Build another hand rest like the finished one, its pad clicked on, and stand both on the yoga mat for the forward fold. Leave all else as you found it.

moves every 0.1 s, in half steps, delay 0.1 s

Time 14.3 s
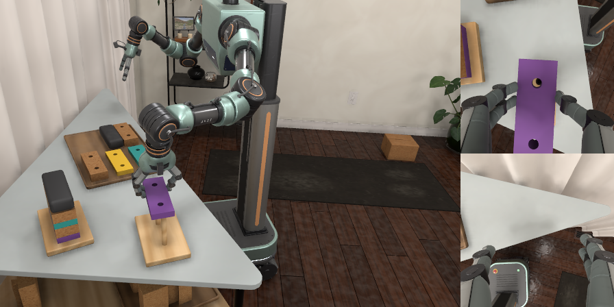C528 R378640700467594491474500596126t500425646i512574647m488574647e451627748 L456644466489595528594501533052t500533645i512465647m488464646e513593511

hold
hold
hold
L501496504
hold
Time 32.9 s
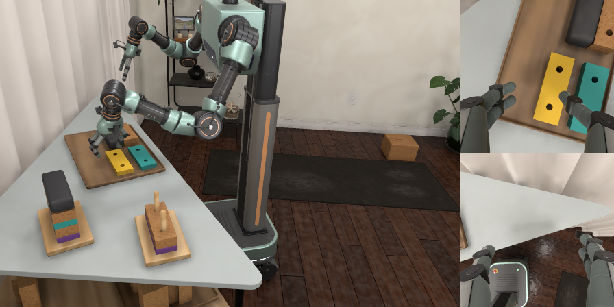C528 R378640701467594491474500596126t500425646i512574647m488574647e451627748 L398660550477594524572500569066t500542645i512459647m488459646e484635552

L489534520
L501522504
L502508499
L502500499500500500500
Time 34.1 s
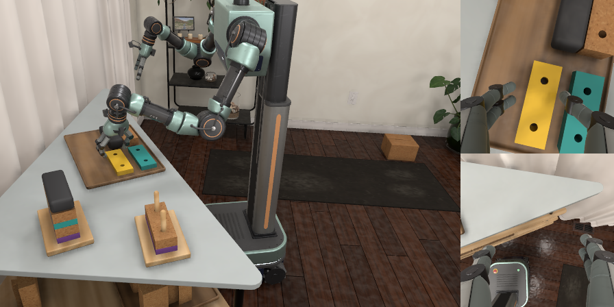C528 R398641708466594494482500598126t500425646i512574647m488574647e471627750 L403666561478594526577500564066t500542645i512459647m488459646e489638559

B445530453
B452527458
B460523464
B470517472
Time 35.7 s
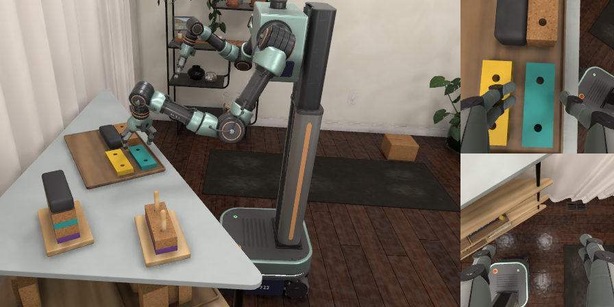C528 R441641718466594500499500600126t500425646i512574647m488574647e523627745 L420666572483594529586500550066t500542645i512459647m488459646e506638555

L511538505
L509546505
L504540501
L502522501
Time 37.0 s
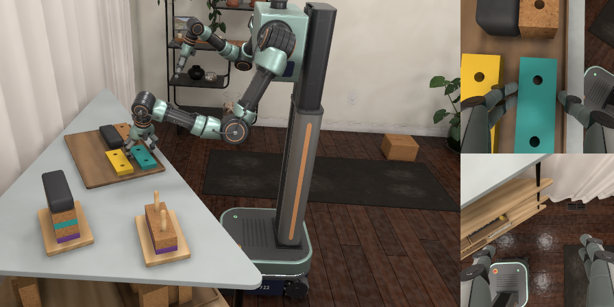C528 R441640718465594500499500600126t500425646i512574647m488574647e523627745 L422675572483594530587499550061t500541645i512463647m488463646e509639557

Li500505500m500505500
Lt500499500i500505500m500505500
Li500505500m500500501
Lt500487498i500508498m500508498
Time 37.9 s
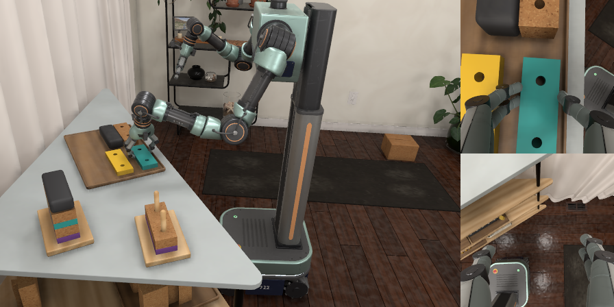C528 R441641718466594500499500600126t500425646i512574647m488574647e523628745 L422674572483594530586500550052t500538645i512470646m488469646e509639557

L510412470500502500500
L516424440500504500500
L519446412500506500500
L519464399500506500500
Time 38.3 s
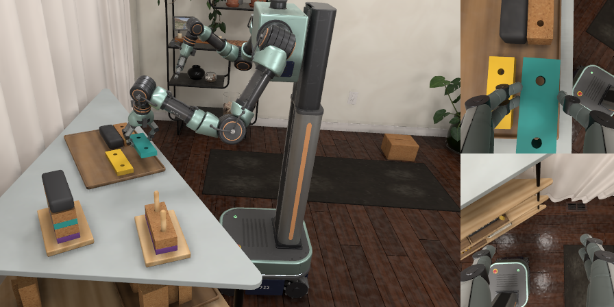C528 R441640718465594500499500600126t500425646i512574647m488574647e523627745 L423659566483594529587500549052t500538645i512470646m488469646e506635548

L518466393502506501500
L517468397502506501500
L520466396500506500500
L521466398500506500500
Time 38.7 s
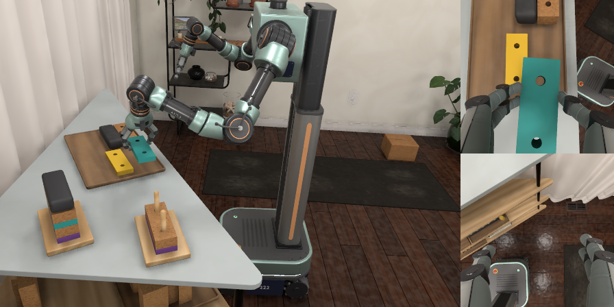C528 R441640718465594500499500600126t500425646i512574647m488574647e523627745 L427652545484594531589500545052t500538645i512470646m488469646e510626527

L525468397500506500500
L531468399498506499500
L535470402498506499500
L540470403500506500500
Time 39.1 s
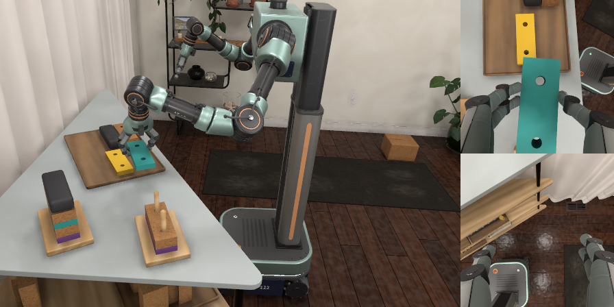C528 R441640718465594500499500600126t500425646i512574647m488574647e523627745 L432645523486594531591500541052t500538645i512470646m488469646e516613513

L544474404500506500500
L549478403
L549484401498504499500
L551490404500504500500
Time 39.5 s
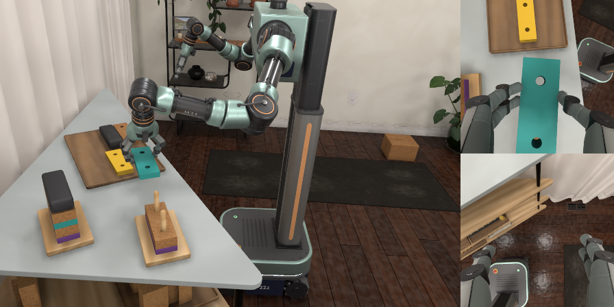C528 R441640718465594500499500600126t500425646i512574647m488574647e523627745 L440640503487594532593500538052t500538645i512470646m488469646e524600503

L551496404500504500500
L548500405
L546504405498502499500
L537508417
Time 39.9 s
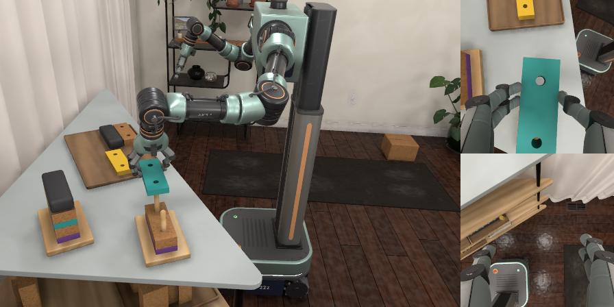C528 R441640718465594500499500600126t500425646i512574647m488574647e523627745 L450640482488594532594500535052t500538645i512470646m488469646e529590498

L528512435498502499500
L518514455
L511512474
L507506489
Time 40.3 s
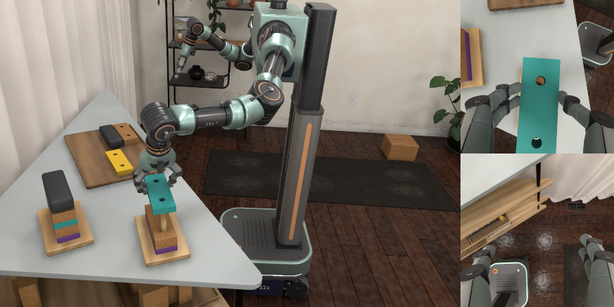C528 R441640717465594500499500600126t500425646i512574647m488574647e523627745 L456642467488594532594500534052t500538645i512470646m488469646e524591499

hold
hold
L501496502
hold
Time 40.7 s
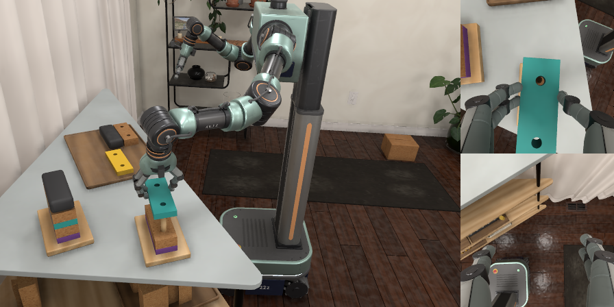C528 R441640718465594500499500600126t500425646i512574647m488574647e523627745 L457643466489594532594500534052t500538645i512470646m488469646e523592500

hold
hold
L501500504502498501500
L498502506502496501500
L499506504502496501500
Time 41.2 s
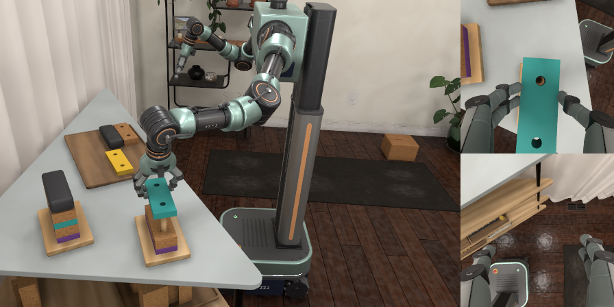C528 R441640718465594500499500600126t500425646i512574647m488574647e523627745 L456643466488594532594500535052t500538645i512470646m488469646e523592500

L501508502
L501508502
L501508502
hold
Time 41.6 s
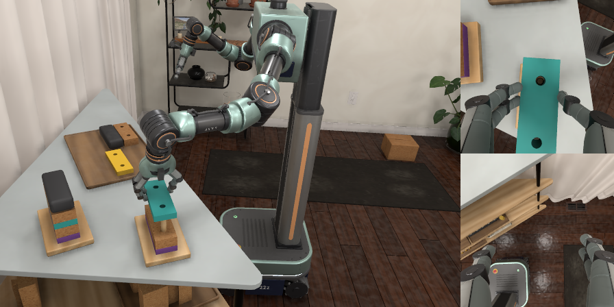C528 R441640718465594500499500600126t500425646i512574647m488574647e523627745 L456646466488594533593499536052t500538645i512470646m488469646e522593500

hold
hold
L504518501
L504540501
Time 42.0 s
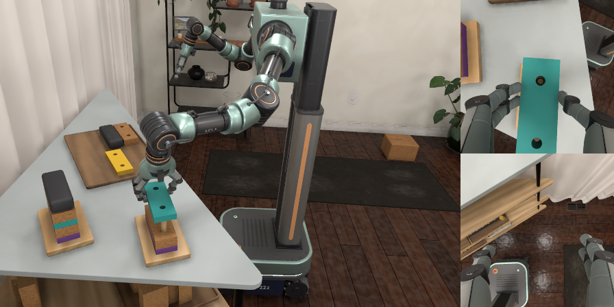C528 R441640718465594500499500600126t500425646i512574647m488574647e523627745 L456646466488594533593500536052t500538645i512470646m488469646e522593501

L501556502
L501554502
L501544502
L501528502
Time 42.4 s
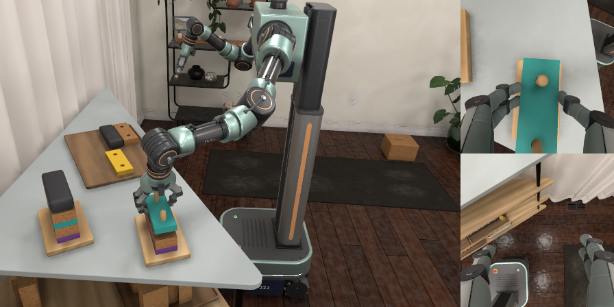C528 R441640717466594500499500600126t500425646i512574647m488574647e523627745 L456658466488594533593499536052t500538645i512470646m488469646e520597503

L501510502
hold
hold
hold
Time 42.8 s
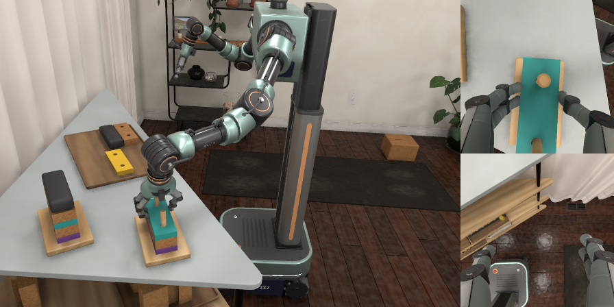C528 R441640718465594500499500600126t500425646i512574647m488574647e523627745 L456661466488594533593500536052t500538645i512470646m488469646e519599504

L503498503t500482497i500513497m500513498
Lt500499500i500501500m500501500
L502498501t500501500i500499500m500499500
L502494501t500503500i500498500m500498500
L501474502t500503500i500497500m500497500
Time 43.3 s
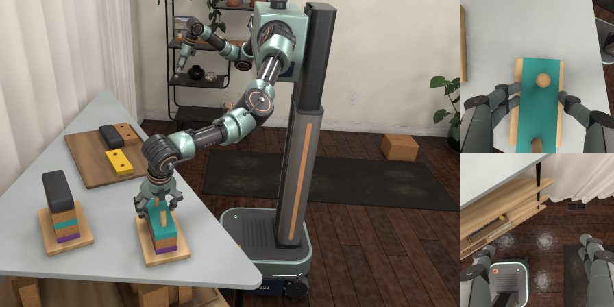C528 R441640718465594500499500600126t500425646i512574647m488574647e523627745 L456661466488594533593500536055t500540645i512468647m488468647e519599504

L501450504t500505500i500491500m500492500
L499426512t500503500i500492500
L495416528t500500501
L486434552500498500500t500498500
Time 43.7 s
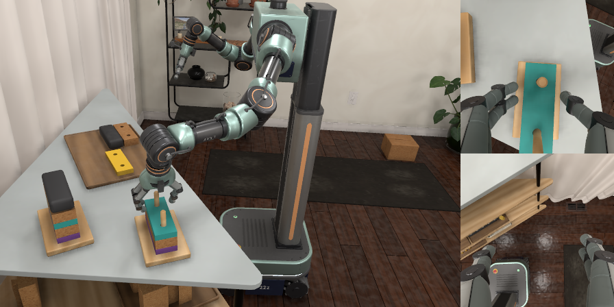C528 R441640717465594500499500600126t500425646i512574647m488574647e523627745 L455652467488594532593500536066t500544645i512461647m488462647e522596501

L478466575t500498500
L471492592502498501500
L466502603502496501500
L465506607
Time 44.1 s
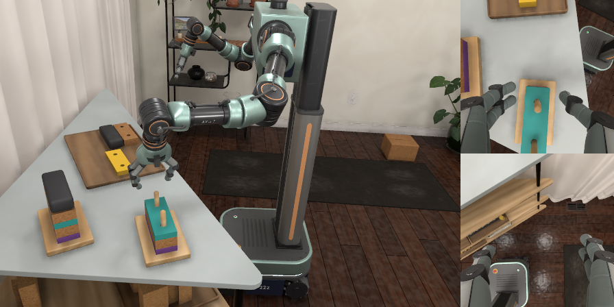C528 R441640718465594500499500600126t500425646i512574647m488574647e523627745 L451644480488594532593500537066t500543645i512459646m488460647e529592499

L465506607501496502500
L466504605
L465506607502498501500
L463506606502498501500
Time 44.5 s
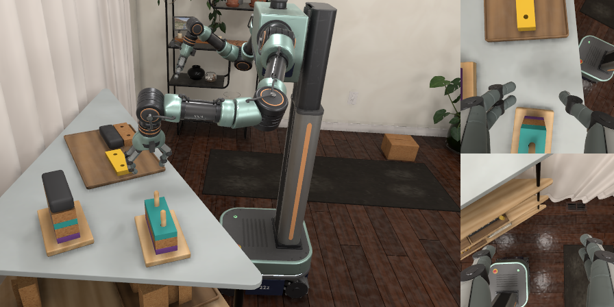C528 R441640718465594500499500600126t500425646i512574647m488574647e523628745 L443645502486594532592500540066t500543645i512459646m488460647e529597501

L464506604502496501500
L465506607500496500500
L466506603
L465506607499498502500
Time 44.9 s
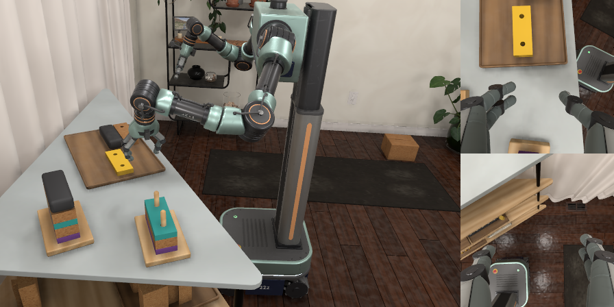C528 R441640718466594500499500600126t500425646i512574647m488574647e523628745 L435647524486594532591499542066t500543645i512459646m488460647e521611510

L466506603500496500500
L465506607502496501500
L463506606
L464506604500498500500
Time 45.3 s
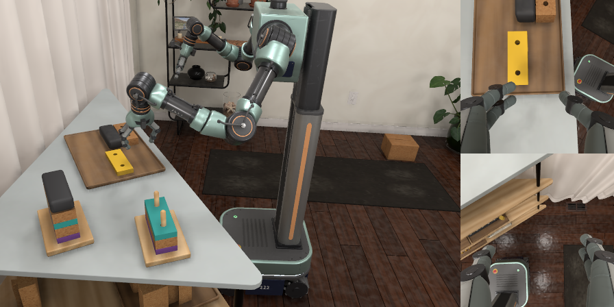C528 R441640718465594500499500600126t500425646i512574647m488574647e523627745 L427649546485594532590499544066t500543645i512459646m488460647e510625527

L466506605500496500500
L466506605
L466506603499498502500
L466506603499496502500
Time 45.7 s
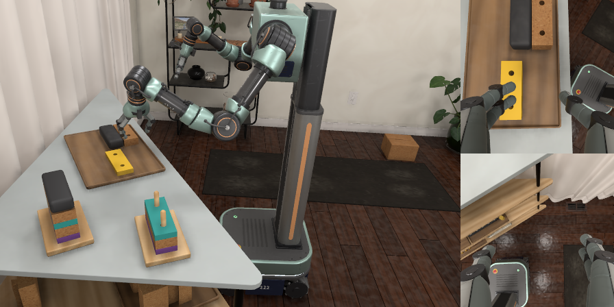C528 R441640718466594500499500600126t500425646i512574647m488574647e523627745 L420650568484593532589499546066t500543645i512459646m488460647e500632549

L466508603
L464508604500496500500
L464506602
L467506601500498500500
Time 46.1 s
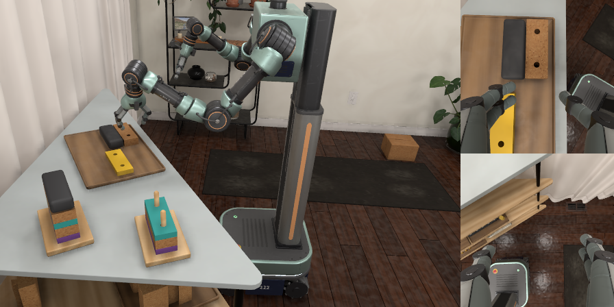C528 R441640718465594500499500600126t500425646i512574647m488574647e523627745 L412652590483593531588500548066t500543645i512459646m488460647e493632572

L467510599501498502500
L471528585501496502500
L479544565
L488550538
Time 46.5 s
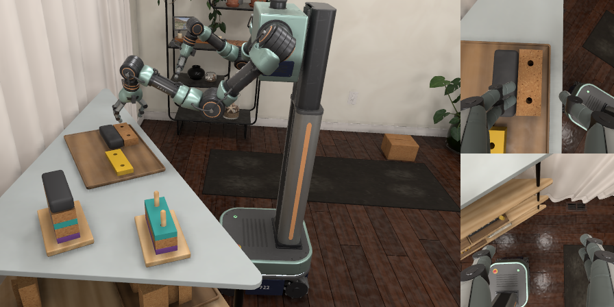C528 R441641718465594500499500600126t500425646i512574647m488574647e523627745 L405656610483593531587500549066t500543645i512459646m488459647e490628588

L496540514
L502524499
hold
L502498499
